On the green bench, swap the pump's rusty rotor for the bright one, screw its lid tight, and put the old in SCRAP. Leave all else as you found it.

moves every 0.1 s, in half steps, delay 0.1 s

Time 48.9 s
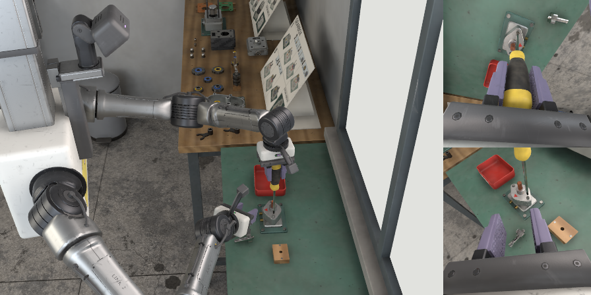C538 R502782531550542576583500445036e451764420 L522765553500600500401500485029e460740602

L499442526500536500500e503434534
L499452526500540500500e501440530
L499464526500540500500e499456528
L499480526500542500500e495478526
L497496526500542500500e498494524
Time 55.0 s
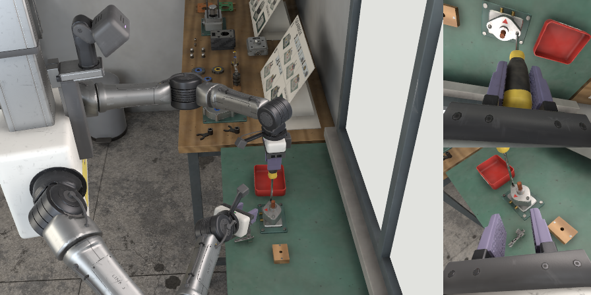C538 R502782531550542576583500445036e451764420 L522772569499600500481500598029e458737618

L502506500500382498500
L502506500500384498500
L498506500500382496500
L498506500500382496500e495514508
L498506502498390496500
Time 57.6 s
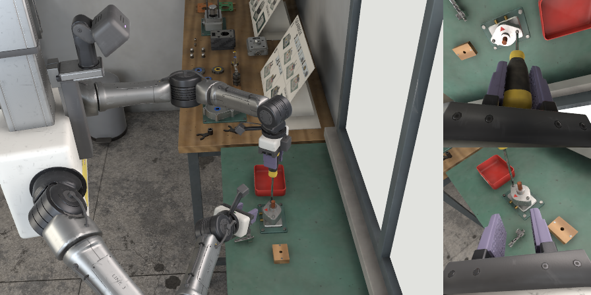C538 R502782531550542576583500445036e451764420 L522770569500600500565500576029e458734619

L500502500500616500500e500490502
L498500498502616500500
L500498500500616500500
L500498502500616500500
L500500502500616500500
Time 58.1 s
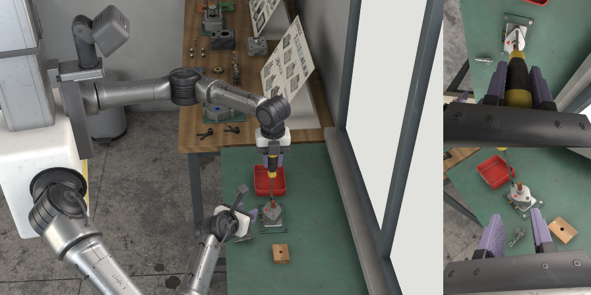C538 R502782531550542576583500445036e451764420 L521770568500600500600500493029e458733620

L498500502500616498500e502490504
L498500502500616498500
L500498502500616500500
L500500502500616500500
L502502500500610500500
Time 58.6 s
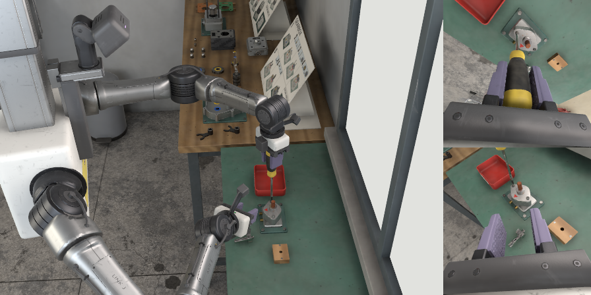C538 R502782532550542576583500445036e451764420 L521770569500600500545500411029e458731621

L502510500500570500500
L500516500500520500500
L500512500500460500500e500504500
L500506500500412500500e498500504
L500506500500388500500
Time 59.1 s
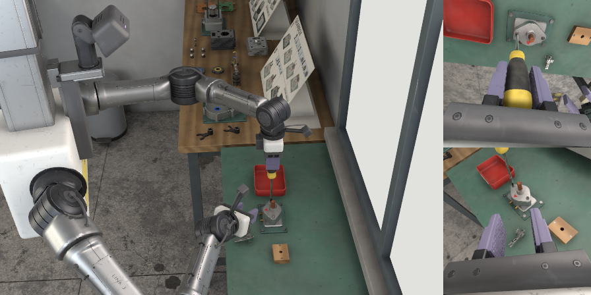C538 R502782531550542576583500445036e451764420 L521771569500600500515500401029e458732621

L500506498500384500500
L498506498500382498500
L500506498500382500500e502504496
L502506496500382500500
L502506496500382500500
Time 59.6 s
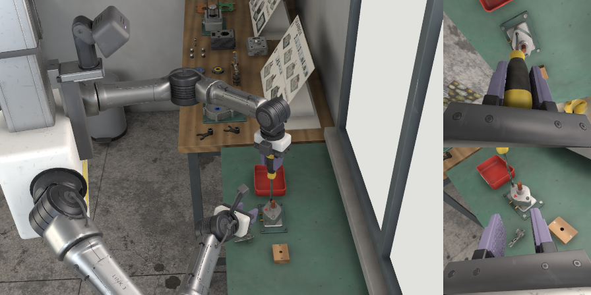C538 R502782532550542576583500445036e451764420 L521771569499600500592500461029e458733620

L500506496500382498500
L500506500498382498500e502508500
L502506500498382498500
L502506498498382498500
L502506496500382498500
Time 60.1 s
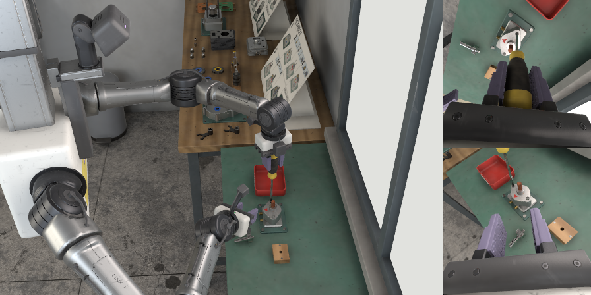C538 R502782532550542576583500445036e451764420 L521771569499600500581501559029e458735619

L502506500498382498500e500510502
L502506500498382498500
L502506502498382498500
L502506498500382498500e498510500
L502506500500380498500
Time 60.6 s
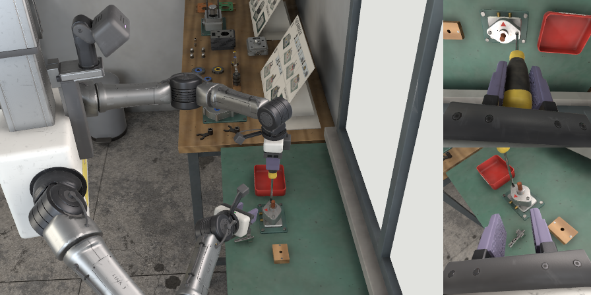C538 R502782532550542576583500445036e451764420 L521771569499600500502500600029e458737618

L500506500500382496500
L500506502498382496500
L502506504498382498500e495512508
L502506504498382498500
L500506500500382498500
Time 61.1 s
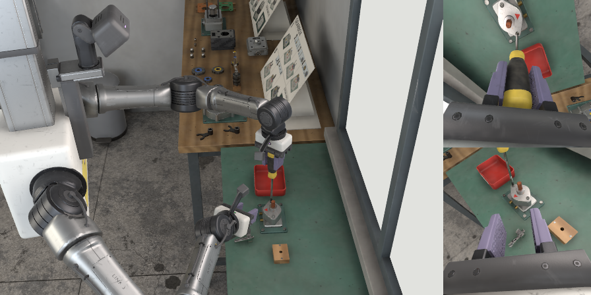C538 R502782532550542576583500445036e451764420 L521771569499600500415499552029e458739618

L500506498502388498500
L500506500500426498500
L502506502
hold
hold
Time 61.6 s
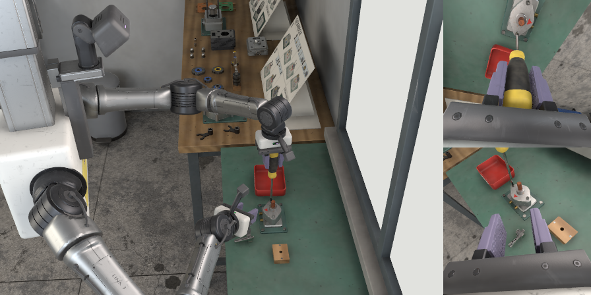C538 R502782531550542576583500445036e451764420 L521771569499600499402499482029e458741618

L500496500
L500488498502506496500
L500486500500544496500e504484504
L502492500500588498500e504480504
L502498500500610500500e502482504
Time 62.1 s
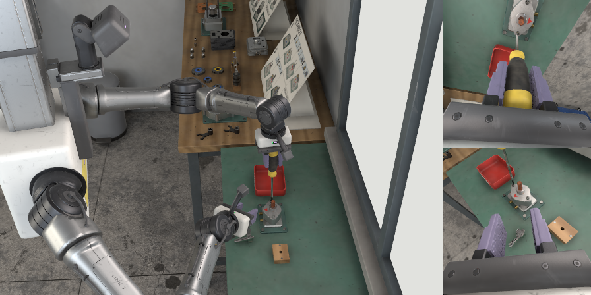C538 R502782531550542576583500445036e451764420 L521770569500600500400500494029e458740618

L500500498500616500500
L500500500500616500500
L502500500500616500500
L502498500500616500500
L501498494502616500500e502486496
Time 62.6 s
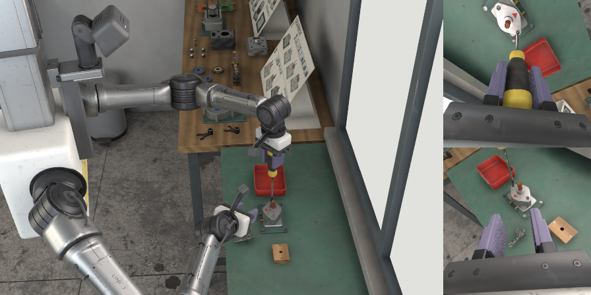C538 R502782531550542576583500445036e451764420 L521770569500600500441500581029e458737619

L501500494502616500500
L500500498500616500500
L500500500500616500500
L500498502500616500500e497490506
L498498500500616500500
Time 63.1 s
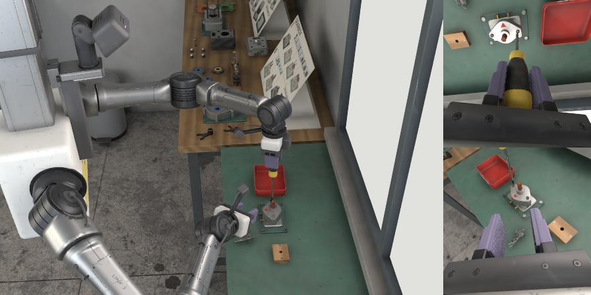C538 R502782531550542576583500445036e451764420 L522770569500600500539500592029e458735619

L498498500500616500500
L498502500500616500500
L498500500500616500500e500488504
L500500500500616500500
L498498502500616498500
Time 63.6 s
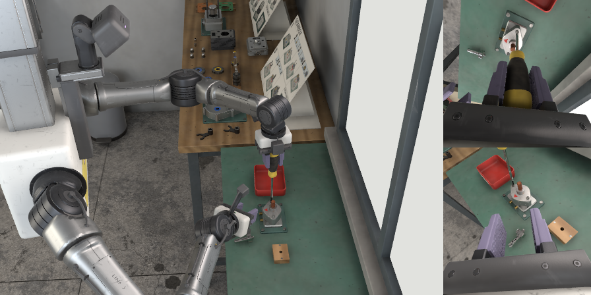C538 R502782531550542576583500445036e451764420 L521770569500600500600500503029e458732620

L496500500500616498500
L500500502500618500500
L500500502500618500500
L502498502500616500500e500492502
L502498502500616500500
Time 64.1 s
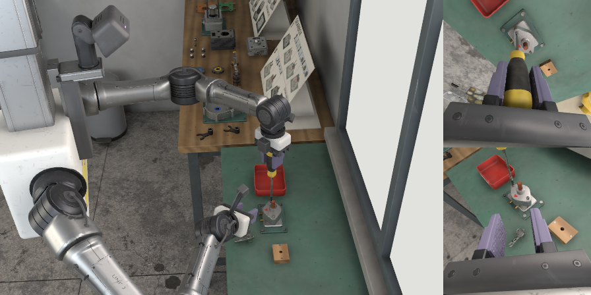C538 R502782531550542576583500445036e451764420 L521770569500600500554500416029e458732621

L502500502500608500500
L500510500500570500500
L500518500500522500500
L498514500500460500500e500504502
L500508500500412500500e498502504
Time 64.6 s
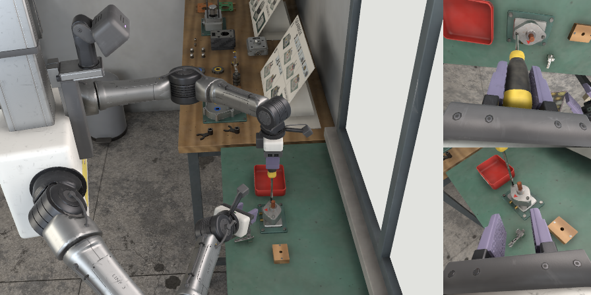C538 R502782531550542576583500445036e451764420 L521771569500600500496500400029e458732620

L500506500500388500500e500506500
L500506498500382500500
L498506498500382498500
L500506498500382500500e502506496
L502506496500382500500
